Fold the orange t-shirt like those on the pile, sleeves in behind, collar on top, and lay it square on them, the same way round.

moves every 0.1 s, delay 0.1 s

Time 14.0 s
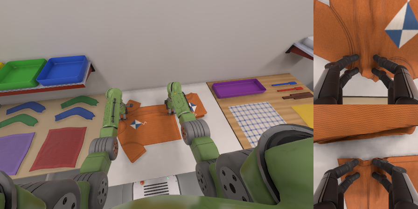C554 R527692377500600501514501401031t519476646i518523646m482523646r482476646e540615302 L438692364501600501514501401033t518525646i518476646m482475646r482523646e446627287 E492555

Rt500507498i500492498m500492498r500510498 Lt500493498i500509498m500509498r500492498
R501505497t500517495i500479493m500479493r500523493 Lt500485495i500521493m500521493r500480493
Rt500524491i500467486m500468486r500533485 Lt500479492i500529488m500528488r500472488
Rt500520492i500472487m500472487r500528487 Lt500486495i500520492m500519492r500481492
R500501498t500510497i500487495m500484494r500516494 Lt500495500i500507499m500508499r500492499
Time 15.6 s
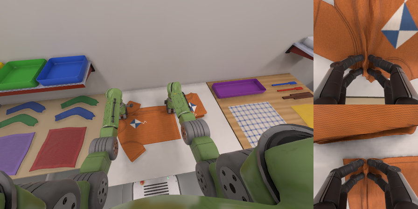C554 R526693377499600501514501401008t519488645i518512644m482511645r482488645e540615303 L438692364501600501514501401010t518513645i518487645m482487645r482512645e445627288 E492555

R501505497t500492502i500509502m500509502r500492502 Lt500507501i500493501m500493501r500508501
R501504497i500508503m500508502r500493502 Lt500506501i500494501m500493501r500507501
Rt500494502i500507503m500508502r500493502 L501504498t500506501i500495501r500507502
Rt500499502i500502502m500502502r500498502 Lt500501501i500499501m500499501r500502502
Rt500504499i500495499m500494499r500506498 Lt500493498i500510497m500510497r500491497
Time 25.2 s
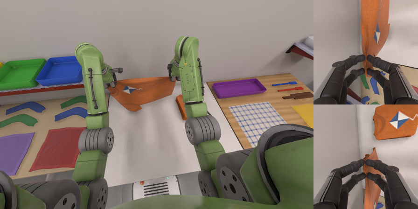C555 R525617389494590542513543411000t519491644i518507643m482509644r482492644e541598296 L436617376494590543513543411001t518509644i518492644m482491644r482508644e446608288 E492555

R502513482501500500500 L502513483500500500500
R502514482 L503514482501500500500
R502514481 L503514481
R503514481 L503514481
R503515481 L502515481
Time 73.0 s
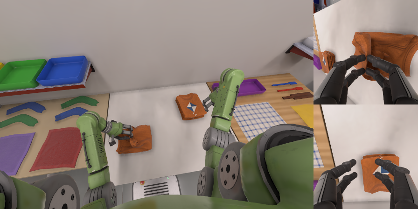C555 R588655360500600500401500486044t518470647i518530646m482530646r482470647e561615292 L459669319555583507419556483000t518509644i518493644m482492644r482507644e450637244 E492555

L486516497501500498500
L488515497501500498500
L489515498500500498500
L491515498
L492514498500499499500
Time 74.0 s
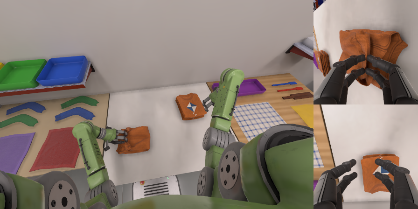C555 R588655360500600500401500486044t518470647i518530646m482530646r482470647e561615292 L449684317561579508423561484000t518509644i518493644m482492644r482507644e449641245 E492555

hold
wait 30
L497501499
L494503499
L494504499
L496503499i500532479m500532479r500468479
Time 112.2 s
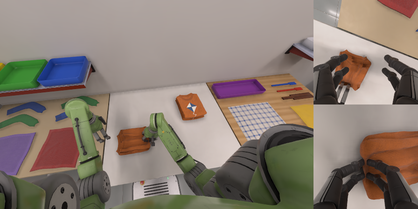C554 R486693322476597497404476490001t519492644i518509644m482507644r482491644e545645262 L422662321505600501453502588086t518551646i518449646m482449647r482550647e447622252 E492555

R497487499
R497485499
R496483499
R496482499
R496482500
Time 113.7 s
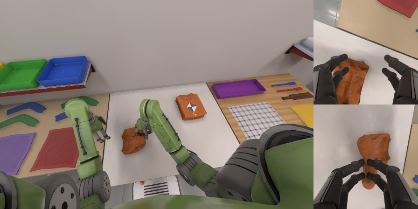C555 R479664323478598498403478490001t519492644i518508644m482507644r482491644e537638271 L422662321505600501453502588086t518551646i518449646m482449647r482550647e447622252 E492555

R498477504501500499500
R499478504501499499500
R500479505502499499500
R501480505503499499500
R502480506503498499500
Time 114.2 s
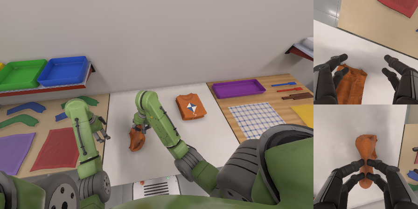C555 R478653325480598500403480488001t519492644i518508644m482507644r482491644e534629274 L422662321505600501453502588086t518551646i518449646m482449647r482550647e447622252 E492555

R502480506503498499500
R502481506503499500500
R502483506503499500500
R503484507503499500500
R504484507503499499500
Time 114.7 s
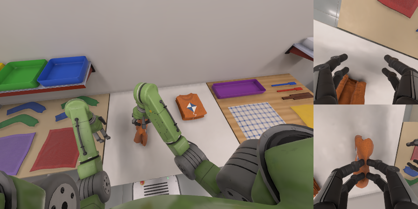C555 R479643329481598504403482485001t519492644i518508644m482507644r482491644e533621276 L422662321505600501453502588086t518551646i518449646m482449647r482550647e447622252 E492555

R504485507503499499500
R503487506
R503488506502499500500
R503489505502499500500
hold
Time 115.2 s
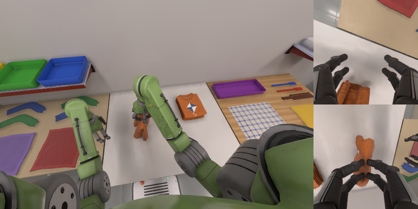C555 R480636333482598508403483482001t519492644i518508644m482507644r482491644e533615277 L422662321505600501453502588086t518551646i518449646m482449647r482550647e447622252 E492555

R502497500501500500500
R501499499
hold
hold
hold
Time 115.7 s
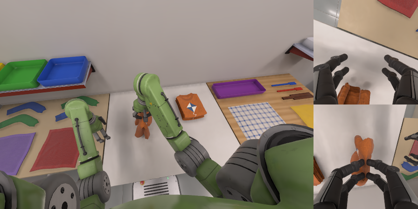C555 R481634334482598509403484482001t519492644i518508644m482507644r482491644e533614277 L422662321505600501453502588086t518551646i518449646m482449647r482550647e447622252 E492555

hold
hold
hold
hold
hold
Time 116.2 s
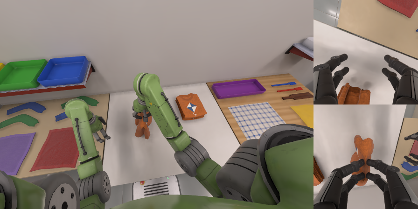C555 R480634334482598509403484482001t519492644i518508644m482507644r482491644e533614277 L422662321505600501453502588086t518551646i518449646m482449647r482550647e447622252 E492555

hold
hold
hold
hold
hold
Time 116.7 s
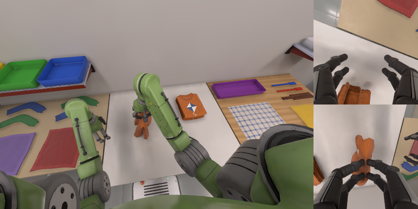C555 R480634334482598509403484482001t519492644i518508644m482507644r482491644e533614277 L422662321505600501453502588086t518551646i518449646m482449647r482550647e447622252 E492555

hold
hold
hold
hold
hold
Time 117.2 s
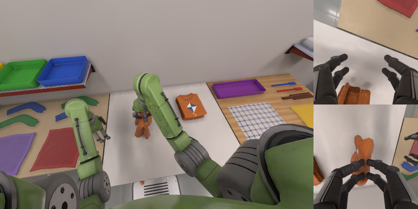C555 R480634334482598509403484482001t519492644i518508644m482507644r482491644e533614277 L422662321505600501453502588086t518551646i518449646m482449647r482550647e447622252 E492555

hold
hold
hold
hold
hold
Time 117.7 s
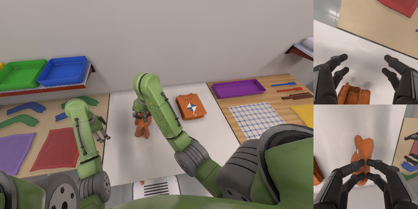C555 R480634334482598509403484482001t519492644i518508644m482507644r482491644e533614277 L422662321505600501453502588086t518551646i518449646m482449647r482550647e447622252 E492555

hold
hold
hold
hold
R504497503501497500500
R508496507502495499500
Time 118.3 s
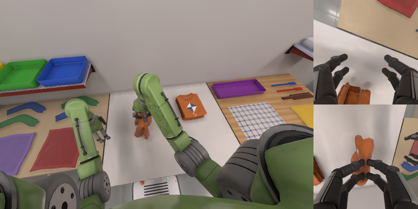C555 R480634334482598509403484482001t519492644i518508644m482507644r482491644e533614277 L422662321505600501453502588086t518551646i518449646m482449647r482550647e447622252 E492555

R510495510502494499500
R511495511502494499500
R512494511502493499500
R512494511503492498500
R513493512503492498500
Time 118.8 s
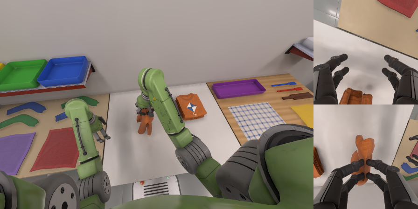C555 R485632340482598510405486471001t519492644i518508644m482507644r482491644e533611279 L422662321505600501453502588086t518551646i518449646m482449647r482550647e447622252 E492555

R514493514503492498500
R515493514503491498500
R515493514504491498500
R516493515504491498500
R516493516504490498500
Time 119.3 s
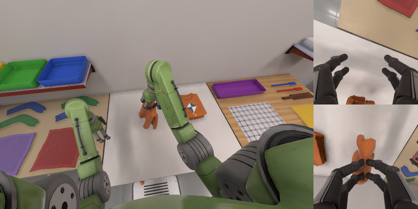C555 R492629347484598513411491456001t519492644i518508644m482507644r482491644e535607282 L422662321505600501453502588086t518551646i518449646m482449647r482550647e447622252 E492555

R517493517504489498500
R518494517503489498500
R519494518504490498500
R519494518504490498500
R520494519504489498500
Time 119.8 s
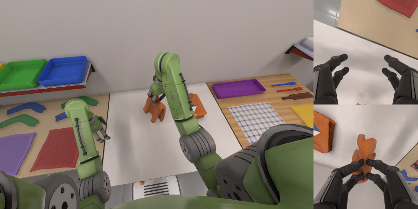C555 R501626357484597516421497439001t519492644i518508644m482507644r482491644e536604286 L422662321505600501453502588086t518551646i518449646m482449647r482550647e447622252 E492555

R520495519504488498500e504498512
R521497519504488498500e505500512
R521497519504488498500e505499512
R521497520505488497500
R521499520504489497500
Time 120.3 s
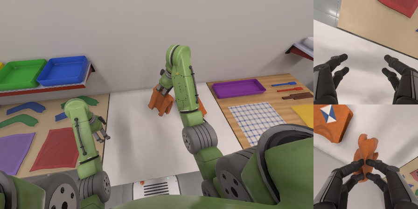C555 R512623368484597519436504424000t519492644i518508644m482507644r482491644e539602292 L422662321505600501453502588086t518551646i518449646m482449647r482550647e447622252 E492555

R522499520504489496500
R522499519504489495500
R522499519504489495500
R522499519504489496500
R522499520504489495500
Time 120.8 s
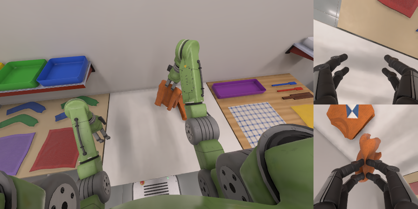C555 R523623379487597522453513413000t519492644i518508644m482507644r482491644e542600298 L422662321505600501453502588086t518551646i518449646m482449647r482550647e447622252 E492555

R522499519504489495500
R522499519504489496500
R521499518503489496500
R521499518503490496500
R521499518504490496500
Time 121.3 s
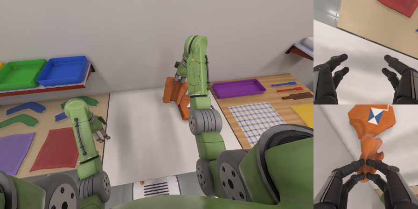C555 R534623390489596525474521406000t519492644i518508644m482507644r482491644e545597305 L422662321505600501453502588086t518551646i518449646m482449647r482550647e447622252 E492555

R520499517504490496500
R520499516504490496500
R519499516503491496500
R519499516503491496500
R518498515503492496500
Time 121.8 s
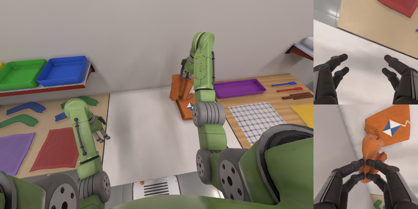C555 R545624400491596528493527404000t519492644i518508644m482507644r482491644e549595312 L422662321505600501453501588086t518551646i518449646m482449647r482550647e447622251 E492555

R518499514503492496500
R516499513503492497500
R516499512503493497500
R515499511503494497500
R514498511503494497500
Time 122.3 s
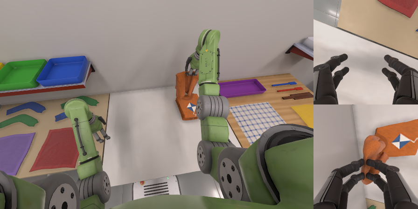C555 R554623408493595531509532406000t519492644i518508644m482507644r482491644e553592317 L422662320505600501453502588086t518551646i518449646m482449647r482550647e447622251 E492555

R513499510502494498500
R512499508502494498500
R507499504
hold
hold
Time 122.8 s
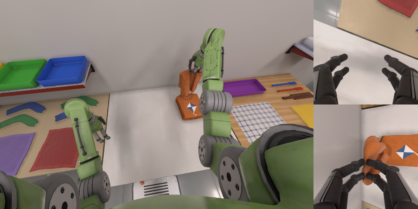C555 R560623414493594533519534408000t520492644i518508644m482507644r482491644e556590320 L422662320505600501453502588086t518551646i518449646m482449647r482550647e447622251 E492555

hold
R499499499
hold
hold
hold
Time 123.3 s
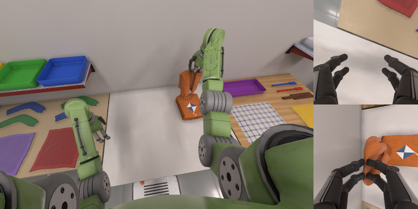C555 R560623414493594534519534408000t520492644i518508644m482507644r482491644e556590320 L422662320505600501453502588086t518551646i518449646m482449647r482550647e447622251 E492555

hold
hold
hold
hold
hold
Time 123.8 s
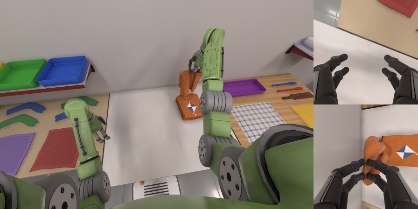C555 R560623414493594534519534408000t520492644i518508644m482507644r482491644e556590320 L422662320505600501453502588086t518551646i518449646m482449647r482550647e447622251 E492555

hold
hold
hold
hold
hold
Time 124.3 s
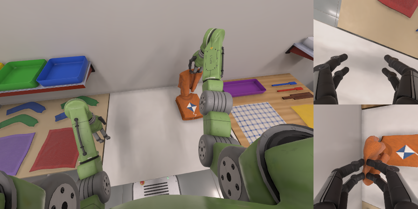C555 R560623414493594534519534408000t520492644i518508644m482507644r482491644e556590320 L422662320505600501453502588086t518551646i518449646m482449647r482550647e447622251 E492555

hold
hold
hold
hold
hold
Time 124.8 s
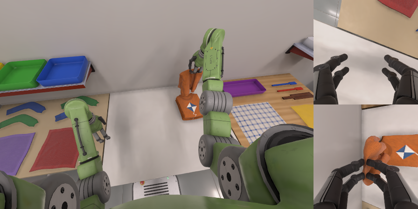C555 R560623414493594534519534408000t520492644i518508644m482507644r482491644e556590320 L422662320505600501453502588086t518551646i518449646m482449647r482550647e447622251 E492555

hold
hold
hold
hold
hold
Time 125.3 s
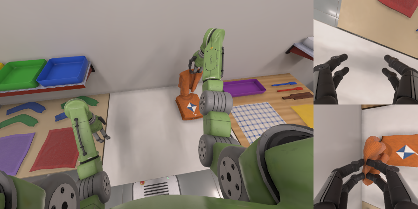C555 R560623414493594534519534408000t520492644i518508644m482507644r482491644e556590320 L422662320505600501453502588086t518551646i518449646m482449647r482550647e447622251 E492555

hold
hold
hold
hold
hold
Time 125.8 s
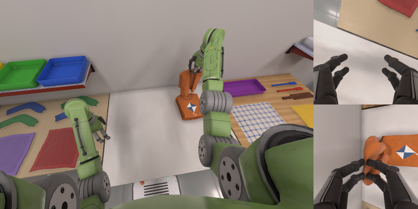C555 R560623414493594534519534408000t520492644i518508644m482507644r482491644e556590320 L422662320505600501453502588086t518551646i518449646m482449647r482550647e447622251 E492555

hold
R499499502
R499499506501500500500
R499499508502500500500
R498500508503500501500
R498501507503500501500
R499502507503500500500
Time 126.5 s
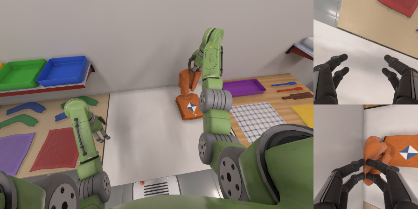C555 R560624417493593535519536409000t520492644i518508644m482507644r482491644e556590322 L422662320505600501453502588086t518551646i518449646m482449647r482550647e447622251 E492555

R499502508503500500500
R498503508503500501500
R498503508503499501500
R499504507503500500500
R499505507504500500500
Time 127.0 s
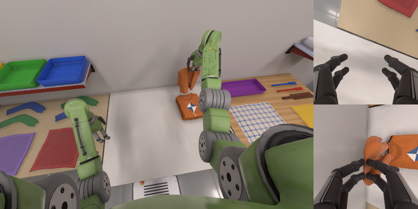C555 R559626422491591540519541411000t520492644i518508644m482507644r482491644e556591324 L422662320505600501453501588086t518551646i518449646m482449647r482550647e447622251 E492555

R498508507
R498509507503500501500
R498511506503500501500
R499511502503500500500
R500511498502500500500
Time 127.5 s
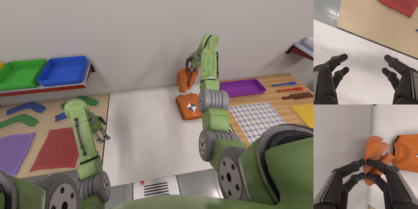C555 R558630427491589544518545413000t520492644i518508644m482507644r482491644e556593324 L422662320505600501453502588086t518551646i518449646m482449647r482550647e447622251 E492555

R500511493
R502509489
R503507486
R503505485
R502504485
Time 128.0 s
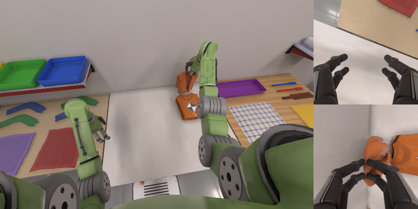C555 R559636423491588546518547413000t520492644i518508644m482507644r482491644e556599320 L422662320505600501453502588086t518551646i518449646m482449647r482550647e447622251 E492555

R502503484
R503502483
R503501483
R503500483
R503501482
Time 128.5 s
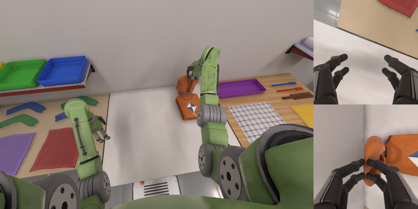C555 R560638416491588546518547414000t520492644i518508644m482507644r482491644e556605313 L422662320505600501453502588086t518551646i518449646m482449647r482550647e447622251 E492555

R503502482
R503502482
R503501483
R503502483
R503502483
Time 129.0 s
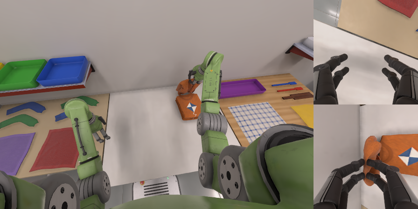C555 R562639407491588546518547414000t520492644i518508644m482507644r482491644e556609306 L422662321505600501453502588086t518551646i518449646m482449647r482550647e447622252 E492555

R503502483
R503502483
R503502484
R503503484
R503503484
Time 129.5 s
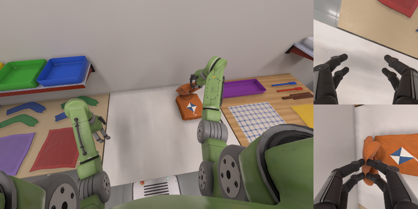C555 R564641399491588546518547413000t520492644i518508644m482507644r482491644e556613299 L422662321505600501453502588086t518551646i518449646m482449647r482550647e447622252 E492555

R503503484
R503504484501500500500
R503504485
R503505485
R502505486
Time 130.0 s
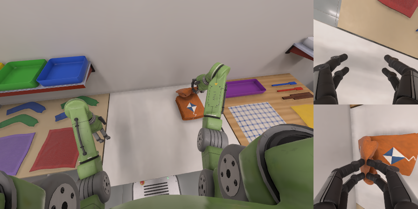C555 R565643391491588547518548414000t519492644i518508644m482507644r482491644e556617292 L422662321505600501453502588086t518551646i518449646m482449647r482550647e447622252 E492555

R502505486
R502505487
R502506487501500500500
R502506488
R502506488501500501500
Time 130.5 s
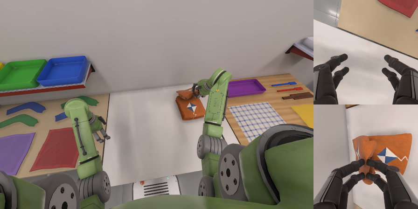C555 R567646384491588547518548414000t519492644i518508644m482507644r482491644e555620285 L422662321505600501453502588086t518551646i518449646m482449647r482550647e447622252 E492555

R502506489
R502507490
R502506490501500500500
R502506491
R502506491501500500500
